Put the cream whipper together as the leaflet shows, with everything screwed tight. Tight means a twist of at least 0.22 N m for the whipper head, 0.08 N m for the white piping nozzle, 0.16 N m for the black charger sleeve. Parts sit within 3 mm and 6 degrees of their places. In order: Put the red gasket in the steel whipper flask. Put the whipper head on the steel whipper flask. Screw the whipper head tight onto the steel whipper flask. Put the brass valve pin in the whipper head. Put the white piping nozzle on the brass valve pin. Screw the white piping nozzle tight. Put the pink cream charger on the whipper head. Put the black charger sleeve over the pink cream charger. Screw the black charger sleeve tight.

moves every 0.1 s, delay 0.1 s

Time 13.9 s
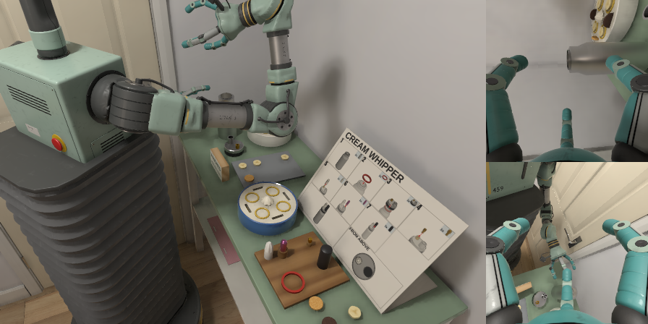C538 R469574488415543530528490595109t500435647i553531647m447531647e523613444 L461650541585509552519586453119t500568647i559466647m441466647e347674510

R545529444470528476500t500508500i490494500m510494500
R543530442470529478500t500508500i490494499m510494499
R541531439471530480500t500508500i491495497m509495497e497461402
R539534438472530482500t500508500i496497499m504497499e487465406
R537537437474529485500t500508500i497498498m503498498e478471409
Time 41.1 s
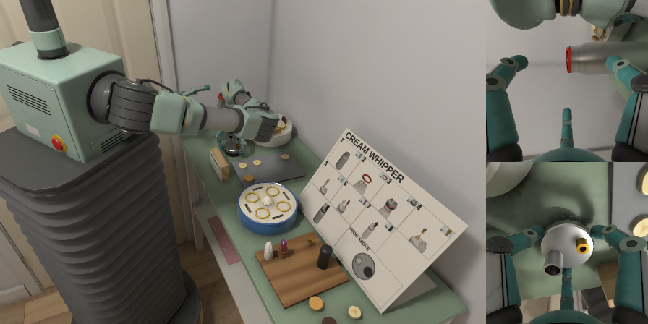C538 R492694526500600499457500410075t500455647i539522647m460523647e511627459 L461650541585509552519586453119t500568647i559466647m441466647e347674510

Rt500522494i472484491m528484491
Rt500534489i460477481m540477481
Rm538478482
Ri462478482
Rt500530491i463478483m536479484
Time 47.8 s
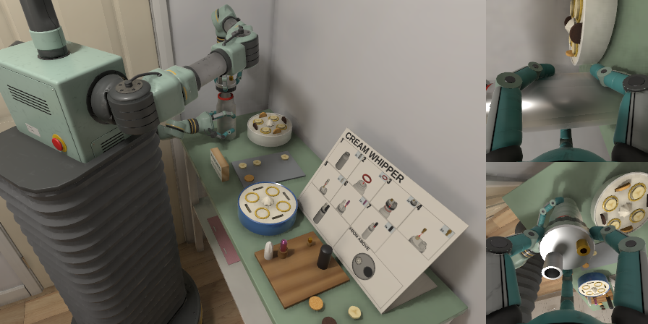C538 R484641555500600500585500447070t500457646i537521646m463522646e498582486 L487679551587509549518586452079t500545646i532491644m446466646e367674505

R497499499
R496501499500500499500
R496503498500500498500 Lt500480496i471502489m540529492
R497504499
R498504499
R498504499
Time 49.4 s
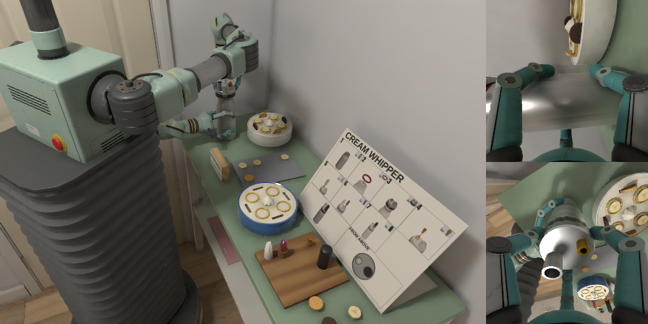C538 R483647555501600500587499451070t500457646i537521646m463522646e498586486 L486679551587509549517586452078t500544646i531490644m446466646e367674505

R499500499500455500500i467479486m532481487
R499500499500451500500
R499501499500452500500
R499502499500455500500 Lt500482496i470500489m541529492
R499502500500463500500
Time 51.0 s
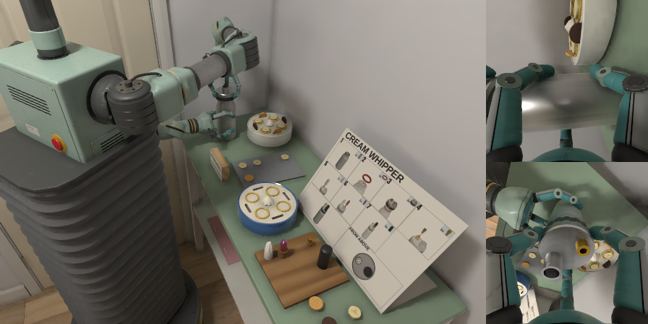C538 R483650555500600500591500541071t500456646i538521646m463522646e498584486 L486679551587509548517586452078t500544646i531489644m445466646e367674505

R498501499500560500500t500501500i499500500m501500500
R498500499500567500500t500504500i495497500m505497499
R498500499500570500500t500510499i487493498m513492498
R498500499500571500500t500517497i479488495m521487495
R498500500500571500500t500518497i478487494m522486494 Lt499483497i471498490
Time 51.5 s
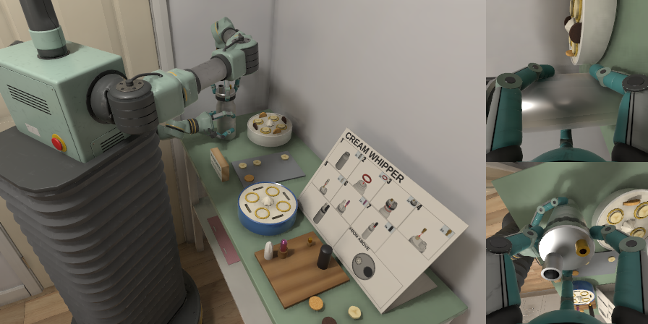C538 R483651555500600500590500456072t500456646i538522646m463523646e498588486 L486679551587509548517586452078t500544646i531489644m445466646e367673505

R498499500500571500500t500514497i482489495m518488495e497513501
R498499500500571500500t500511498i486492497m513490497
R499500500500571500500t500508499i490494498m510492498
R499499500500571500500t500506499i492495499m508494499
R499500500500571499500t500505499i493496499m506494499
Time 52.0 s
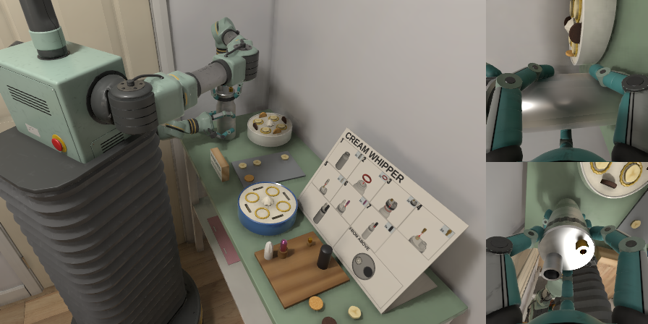C538 R483651555500600500508500400071t500456646i538522646m463523646e498592486 L486679551587509548517586452078t500544646i531489645m445465646e367674505

R499500500500571499500t500504499i494496499e496516501
R499500500500571499500 Lt499484496i471498489
R499500500500571500500t500506500i492494499m509493499
R499499500500571499500t500508499i490493498m511492498
R499500499500571499500t500509499i488492498e497507501
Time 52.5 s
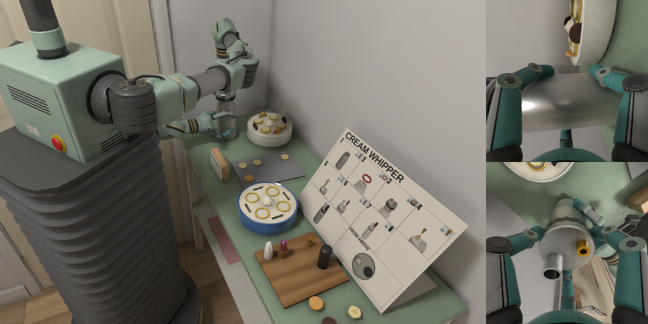C538 R483651555499600500419499441072t500456646i538522646m463523647e497597487 L486679551587509548517586452078t500544646i531489644m445465646e367674505

R499500499500571499500t500508499i489493498m510492498e498502501
R499500499500571500500t500507499i490494498m509492498
R499499499500571500500t500506499i492495499m507493499e498500502 Lt499485497i471497490m543528492
R499500499500570500500t500505499
R499500499500564499500i493495499m506494499e498499502
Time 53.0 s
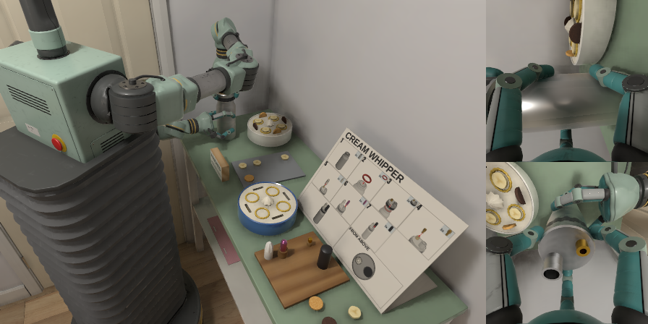C538 R483651555499600500408500538072t500456646i538522646m463523647e497599487 L486679551587509548517586452078t500544646i531489645m445465646e367674505

R499500499500556500500m507494499
R499499499500542500500t500507499i491495498m508493498
R499499499500530500500t500506499i493496499m507495499e498498502
R499499499499518500500t500502500i498499500m502498500
R499499499500510499500t500499500i501500500m499500500
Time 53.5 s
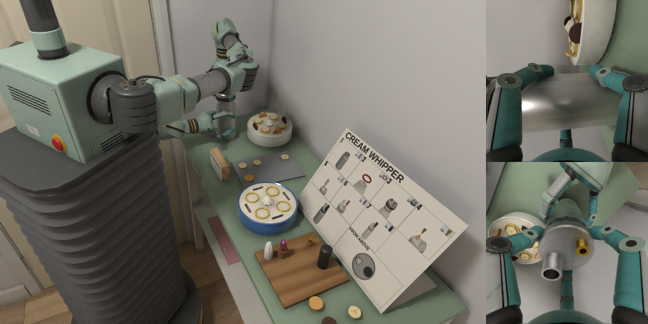C538 R483651555500600500452500588072t500455646i538522646m463522646e497600487 L486679551587509548517586452078t500544646i531489645m445465646e367674505

Rt500498500i502501500m498501500
Rt500496500i503502500m497501500
R499499499500500500500t500495500i503502500m496502500
Rt500497500i503502500m495502500
Rt500498500
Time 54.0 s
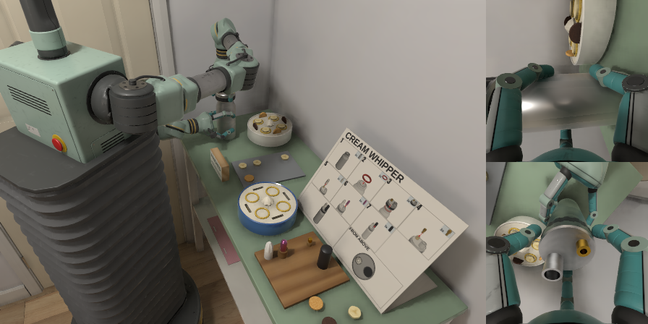C538 R483651555500600500458500591081t500450646i542524646m459525647e497599486 L486679551587509548517586452078t500544646i531489645m445465646e367674505

hold
R498498499500493500500i501501500m499500500
R498497499500480500500
R499497499500462500500
R499497499500446500500
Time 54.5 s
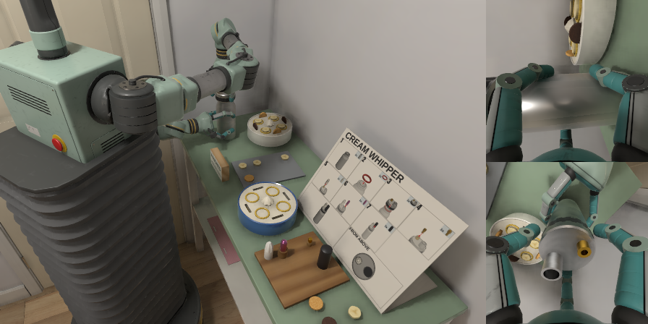C538 R483651555500600500447500585085t500449646i543525646m456525647e497598486 L486679551587509548517586452078t500544646i531489645m445465646e367674505

R499498499500436500500
R499499499500432500500
R499498499500430500500
R498499499500429500500
R498498500500429500500
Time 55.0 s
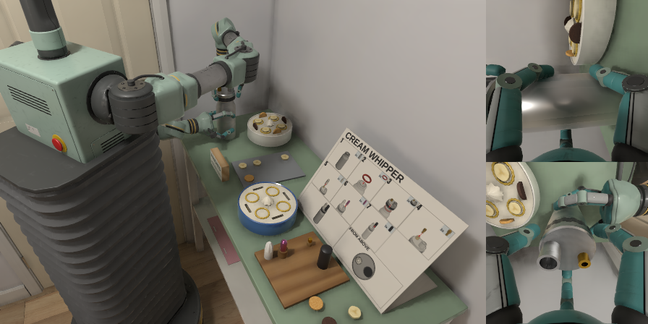C538 R483651555500600500400500509085t500449646i544525646m456525647e498593486 L486679551587509548517586452078t500544646i531489645m445465646e367674505

R498499499500429500500
R499498499500429500500
R499498499500429500500
R499498499500429500500
R499498499500430500500
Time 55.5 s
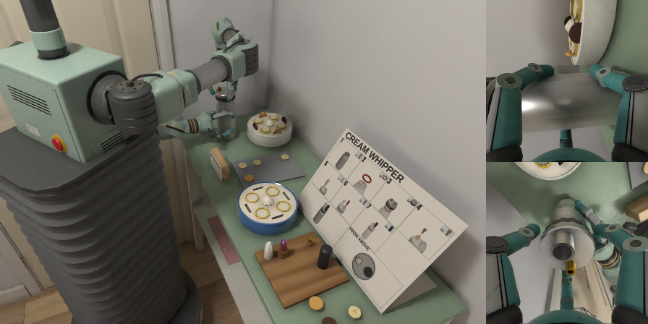C538 R483651555500600500441500419085t500449646i544525646m456525647e498588486 L486679551587509548517586452078t500544646i531489645m445465646e367674505

R499499499500430500500
R498499499500429500500e497496502
R498499499500429500500
R498499499500429500500
R499499499500429500500
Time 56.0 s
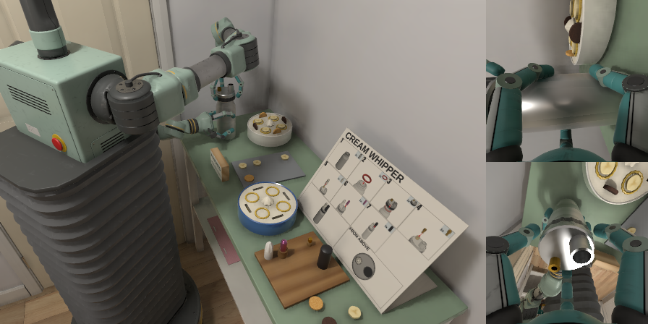C538 R483651555500600500539500408085t500449646i544525646m456525647e498585487 L486679551587509548517586452078t500544646i531489645m445465646e367674505

R499498499500429500500
R499498499500429500500 Lt499486497m544528492
R498498499500429500500
R498499499500433500500
R498498500500439500500
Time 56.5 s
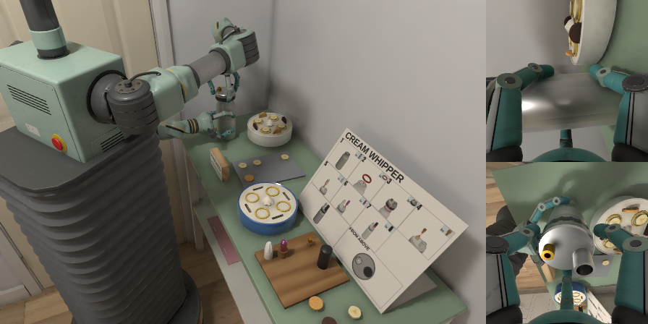C538 R483651555500600500599500485085t500449646i544525646m456525647e497582487 L486679551587509548517586452078t500544646i531489645m446465646e367674505

R499498499500451500500
R499498500500464500500
R499499499500477500500t500505500i496497500m504497500
R499499499500487500500
R498499499500501500500t500505500i496498500m504497500
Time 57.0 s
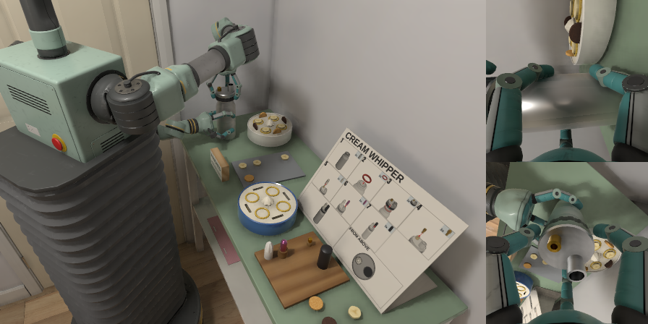C538 R483651555500600500590500544081t500452647i542524646m458524647e497580487 L486679551587509548517586452078t500544646i531489645m446465646e367674505

R499499499500518500500t500501500i499500500m501500500
R499499499500537500500t500507499i491495499m509495499e499509502
R499499499500554500500t500517497i479488495m521488495
R499499499500564500500t500527493i467481488m532481488
R498499499500569500500t500523494i472484490m527484490
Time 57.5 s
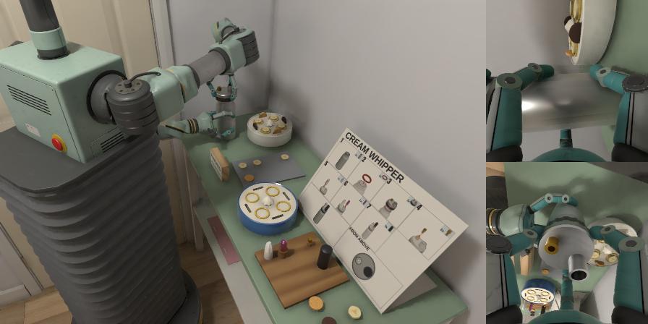C538 R483651555500600500600500504071t500455646i537521646m463522646e497582487 L486679551587509548517586452078t500544646i531489645m446465646e367674505

R498499499500571500500t500517496i480488494m520487494
R498499499500571500500t500512498i486492497m513491497
R499499499500571500500t500508499i491494498m508493498
R499499499500571500500t500505499i494496499m505495499
R499499499500571500500t500504499i496497499m504496499
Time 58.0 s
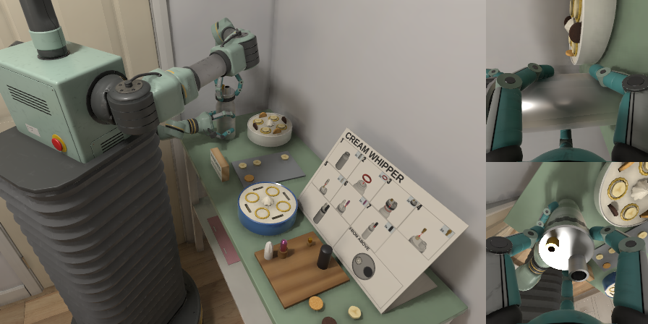C538 R483651555500600500556500417072t500455646i537522646m462522646e498584486 L486679551587509548517586452078t500544646i531489645m445465646e366674505

R499499499500571500500
R499499500500571500500t500507499i493495499m508494499e498513503
R499499500500571500500t500510499i489492498m511492498
R499499500500571500500m512491497
R499499499500571500500
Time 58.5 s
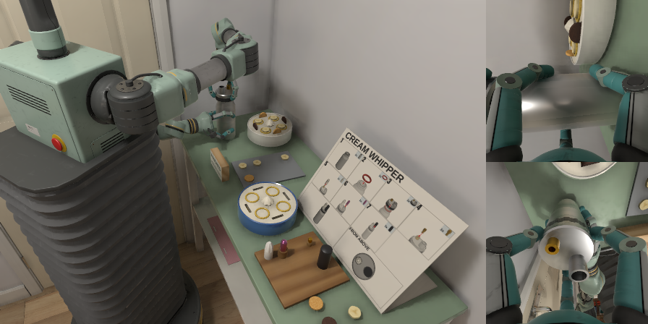C538 R483651555500600500459500409072t500456646i537522646m462523646e498588486 L486679551587509548517586452078t500544646i531489645m445465646e367674505

R499499499500571500500t500507499i491493498m509492498
R500499499500571500500t500506499i493494499m507493499
R500499500500571500500t500505499i494494499m506494499
R500499499500572500500i495495499m505494499
R500499499500572500500t500504499
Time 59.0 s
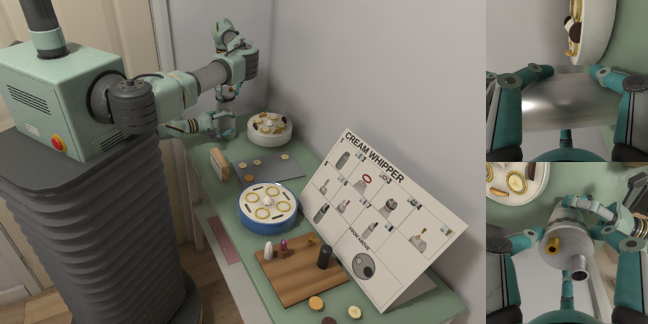C538 R483652555500600500401500488072t500456646i538522646m462523646e498592486 L486679551587509548517586452078t500544646i531489645m446465646e367674505

R500499499500571500500t500505500i493494499m506493499
R500499499500567500500t500506499m507492498e496514503
R500499499500561500500t500507499i491493498m508492498
R500499499500550500500
R500498499500536500500m507492498
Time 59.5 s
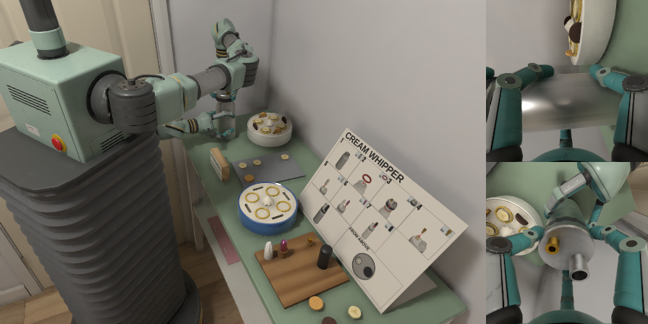C538 R483652555500600500434500575072t500456646i538522646m463522646e498596486 L486679551587509548517586452078t500544646i531489645m446465646e367674505

R500498498500523500500t500503499i496497499m503496499
R500498498500513499500t500501500i500500501m500500501
Rt500499500i501501500m499501500
Rt500497500i502501500m497501500
R499499499500501500500t500496500i503502500m497501500
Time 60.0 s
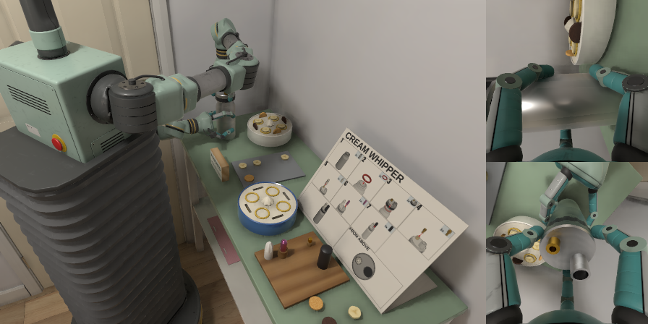C538 R483652555500600500458500591075t500455646i540523647m461524647e498598486 L486679551587509548517586452078t500544646i531489645m446465646e366674505

Rt500495500i503502500m495502500
Ri503502500
hold
R498498499500497500500i501500500m499500500
R498498499500486500500
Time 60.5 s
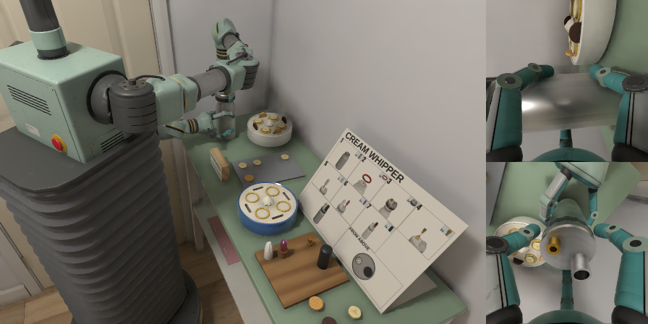C538 R483652555500600500458500591085t500450646i544525647m457526647e497598486 L486679551587509548517586452078t500544646i531489645m446465646e366674505

R499498499500471500500
R499498499500454500500
R499499499500441500500
R499499499500433500500
R499498499500430500500
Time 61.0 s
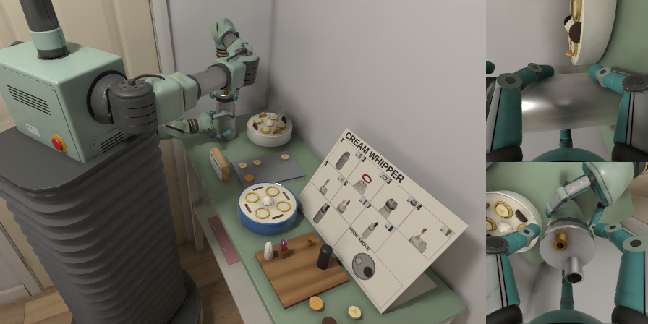C538 R483652555500600500417500556085t500449646i544525647m456525647e498596486 L486679551587509548517586452078t500544646i531489645m446465646e366674505

R499498499500429500500
R499498499500429500500 Lt499486497i471498489m545529492
R499499499500429500500
R499499499500430500500
R499499499500429500500e497494503
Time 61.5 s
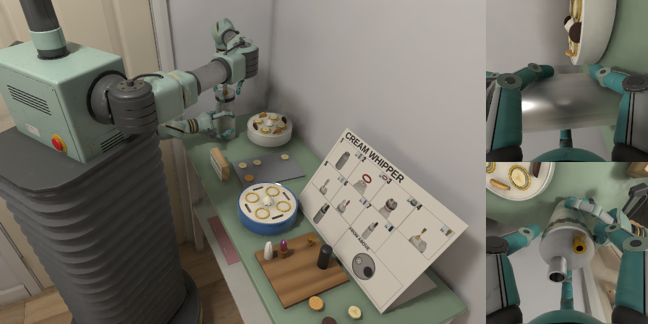C538 R483652555500600500409500458085t500449646i544525647m456525647e498590486 L486679551587509548517586452078t500544646i531489645m445465646e366674505

R498499499500429500500
R498498499500429500500
R498498499500429500500
R499498499500429500500
R499498499500429500500
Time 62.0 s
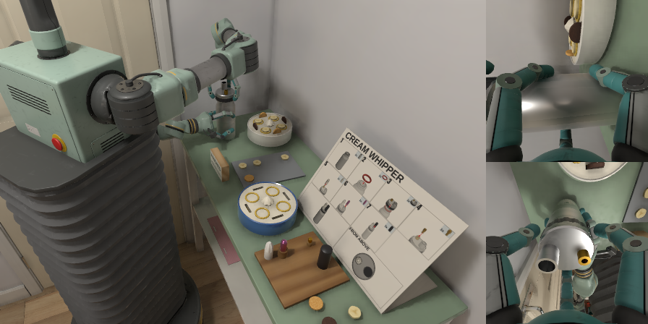C538 R483652555500600500489500401085t500449646i544525647m456525647e498587487 L486679551587509548517586452078t500544646i531489645m445465646e366674505

R499498499500429500500
R499499499500429500500
R499499499500429500500
R499499499500430500500
R498499499500430500500
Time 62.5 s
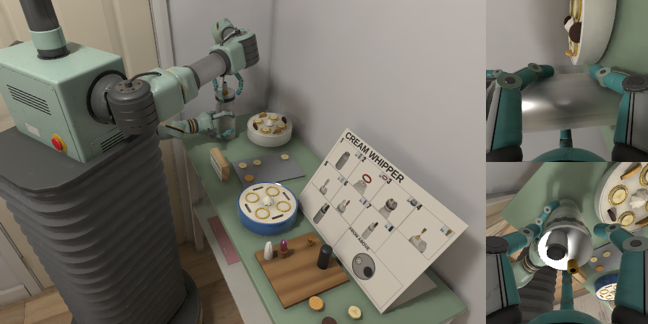C538 R483652555500600500579500439085t500449646i544525647m456525647e497583487 L486679551587509548517586452078t500544646i531489645m445465646e367674505

R498499499500430500500e497500503
R499498499500436500500
R499498499500444500500
R499498499500458500500
R499498499500471500500t500504500i496498500m504498500
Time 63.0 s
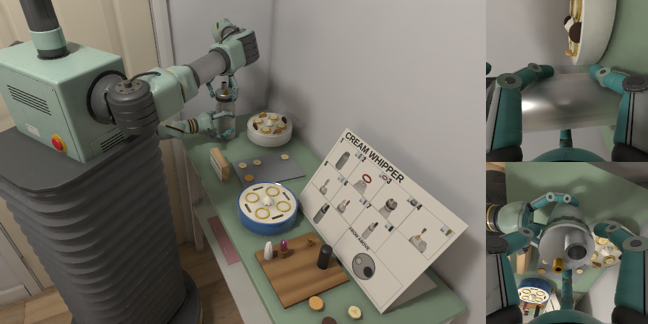C538 R483652555500600500596500526085t500449646i544525647m456525647e497582487 L486679551587509548517586452078t500544646i531489645m445465646e367674505

R499499499500483500500t500505500i495498500m504497500
R499499499500493500500t500505500m504497500
R499499499500509500500t500501500i499500500m501499500
R499499499500527500500t500507500i491495499m509495499
R499499499500546500500t500518496i478487494m522488494
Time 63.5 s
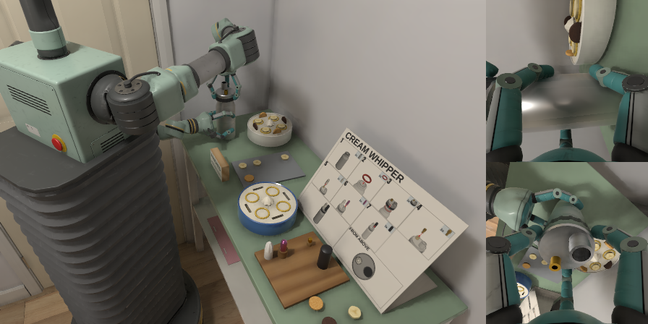C538 R483652555500600500592500540077t500453646i540523647m460523647e497581487 L486679551587509548517586452078t500544646i531489645m445465646e367674505

R499499499500559500500t500528492i467481487m533481487
R499499499500567500500t500524494i470484490m527484490
R499498499500570500500t500518496i477488494m520487494
R499498499500571500500t500512498i484491497m515491497
R499498499500571500500t500509499i488494498m510494498
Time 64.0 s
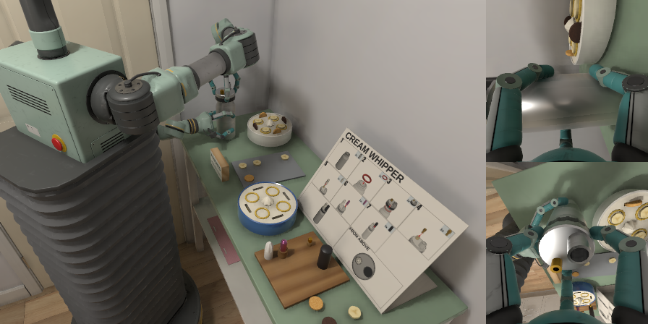C538 R483652555500600500590500456071t500456646i538522646m463521646e497583487 L486679551587509548517586452078t500544646i531489645m445465646e367674505

R499499499500571499500t500506499i491495498m508495498e499512501
R499499499500571499500t500505499i493496499m507496499
R499499499500571500500m507497499
R499499499500571500500t500507499i492495499m509495499
R500499499500571500500t500508499i490494498m511494498
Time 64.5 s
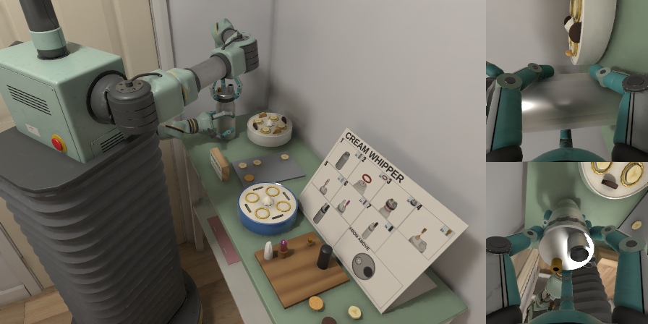C538 R483652555500600500509500400072t500455646i538522646m462522646e498586486 L486679551587509548517586452078t500544646i531489645m445465646e367674505

R500499499500571500500t500509499i489494498
R500499499500571500500
R500499499500572500500t500507499i491494498m510494498
R499499499500572499500t500506499m508495498
R499499499500571499500t500505500i493495499m507495499
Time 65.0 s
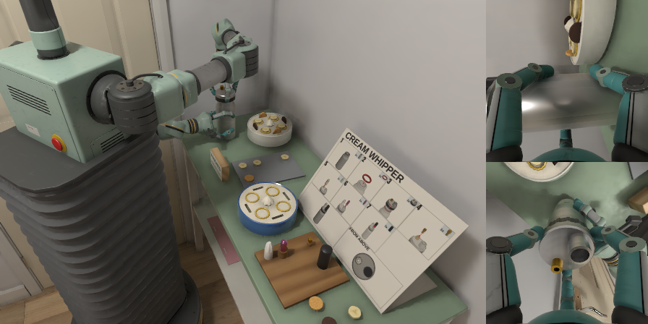C538 R483652555500600500419500441072t500456646i538523646m462522646e498590486 L486679551587509548517586452078t500544646i531489645m445465646e367674505

R499499499500571500500t500504500
R500499499500571500500i493496499
R500499499500571500500t500504499e496515503
R500499499500570500500
R499499499500564500500i493495499
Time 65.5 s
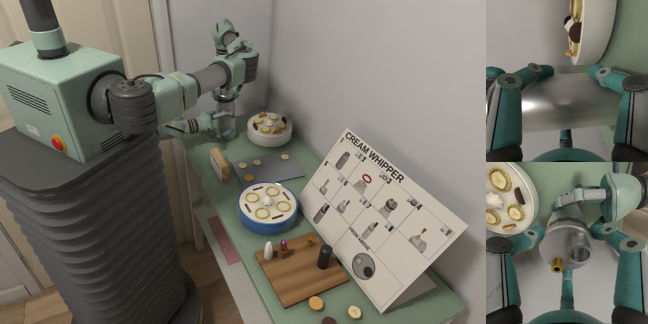C538 R483652555500600500408500539073t500456647i538523646m462523646e498594486 L486679551587509548517586452078t500544646i531489645m445465646e367674505

R499499499500556500500i492495499
R499499499500542500500t500505499i491495498m508494498
R499499499500530500500t500504499i493496499m506495499
R499499498500518500500t500502500i497499500m502499500
R499498498500510500500t500499500i501501500m499501500
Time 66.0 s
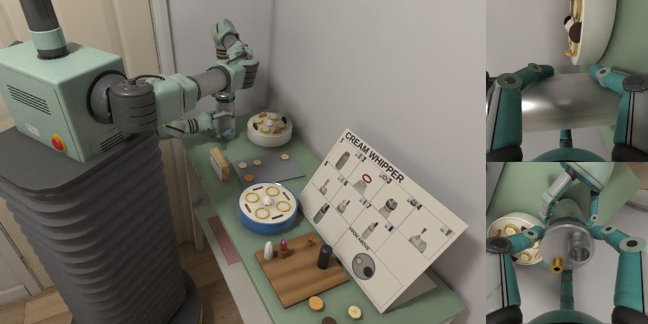C538 R483652556500600500453500588073t500455646i539522646m463522646e497598487 L486679551587509548517586452078t500544646i531489645m445465646e367674505

Rt500498500i502501500m498501500
R499499499t500496500i503502500m497501500
Rt500495500i503502500m496502500
Ri503502500m496502500
Ri502501500m497501500
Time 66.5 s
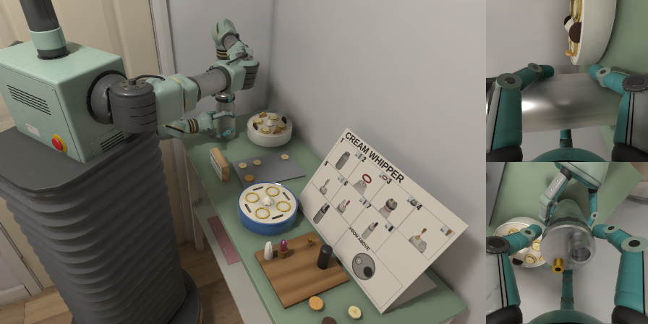C538 R483652555500600500458500591081t500451646i542525647m459525647e498598486 L486679551587509548517586452078t500544646i531489645m445465646e367674505

Rm498500500
R499498499500492500500
R499498499500479500500
R499498499500462500500
R499498499500447500500
R499498499500437500500
